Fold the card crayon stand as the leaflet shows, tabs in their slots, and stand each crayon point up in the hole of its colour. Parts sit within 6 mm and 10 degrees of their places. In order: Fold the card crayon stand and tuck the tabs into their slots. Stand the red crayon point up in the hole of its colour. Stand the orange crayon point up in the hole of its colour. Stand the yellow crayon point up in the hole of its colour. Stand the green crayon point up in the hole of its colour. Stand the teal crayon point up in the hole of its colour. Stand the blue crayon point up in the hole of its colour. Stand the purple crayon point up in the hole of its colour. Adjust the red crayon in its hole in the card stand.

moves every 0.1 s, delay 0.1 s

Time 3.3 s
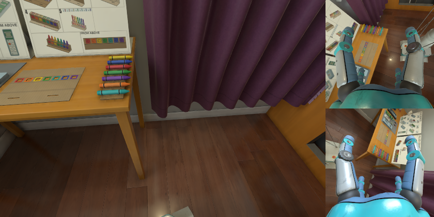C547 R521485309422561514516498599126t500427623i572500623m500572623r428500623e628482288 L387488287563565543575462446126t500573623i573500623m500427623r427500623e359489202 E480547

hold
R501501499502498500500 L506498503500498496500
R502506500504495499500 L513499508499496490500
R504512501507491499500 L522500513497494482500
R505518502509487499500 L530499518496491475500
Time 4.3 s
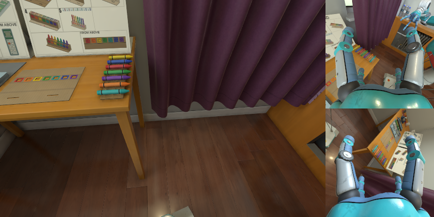C547 R526499309420560504484472595126t500427623i572500623m500572623r428500623e630494281 L409486300581521555542414471126t500573623i573500623m500427623r427500623e366507206 E480547

R510529497515483502500 L521495514486490462500
R511528495516483502500 L516497512485491463500
R512528494516484502500 L513499511485493463500
R512529492516485503500 L509501511484493463500
R513529491517485504500 L507504510483493463500
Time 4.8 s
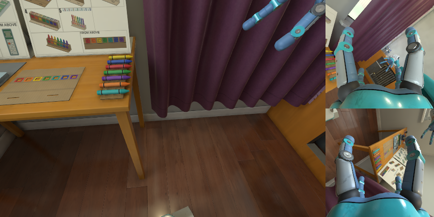C547 R531514308419558496459449576126t500427623i572500623m500572623r428500623e631506269 L419484308572485568483402497126t500573623i573500623m500427623r427500623e375521206 E480547

R513528489517485504500 L505507508483494463500
R514528488517486504500 L503510508483494463500
R514528487517487504500 L502514507483494463500
R514527485517487505500 L502517505482495463500
R513524486515488505500 L502521504481495463500
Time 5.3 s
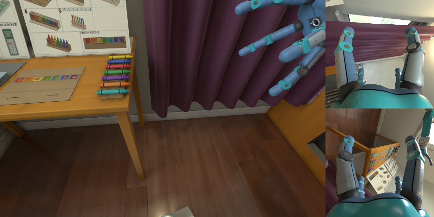C547 R538531302417554491447426543126t500427623i572500623m500572623r428500623e632515253 L421488314545468583422440518126t500573623i573500623m500427623r427500623e379526203 E480547

R512520488513491503500 L502524502482494464500
R508514491510494502500 L504528500481494465500
R505508493506496502500 L506531498481494465500
R503504496503498501500 L508534495481493465500
L511535492480493465500
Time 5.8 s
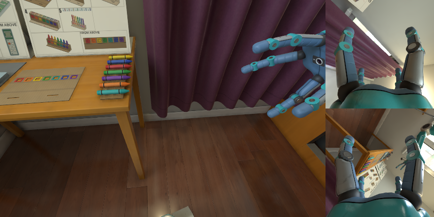C547 R544543295415551489448416514126t500427623i572500623m500572623r428500623e631519242 L422504315512482598403519516126t500573623i573500623m500427623r427500623e383530201 E480547

L514537488479493465500
L517538485479492466500
L521539481478491467500
L524539476478490468500
L527538471477489469500
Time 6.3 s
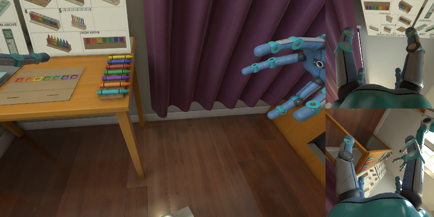C547 R544543295415551489448416513126t500427623i572500623m500572623r428500623e631519241 L431527308497520598437575483126t500573623i573500623m500427623r427500623e399542198 E480547

L529536468476489470500
L528531468477490474500
L524525470480492478500
L518517478485494485500
L512510486491496491500
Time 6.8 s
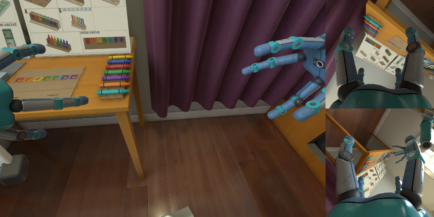C547 R544543295415551489448416513126t500427623i572500623m500572623r428500623e631519241 L446547291501560580488579441126t500573623i573500623m500427623r427500623e421550190 E480547

L506505493496498495500
hold
hold
hold
hold
hold
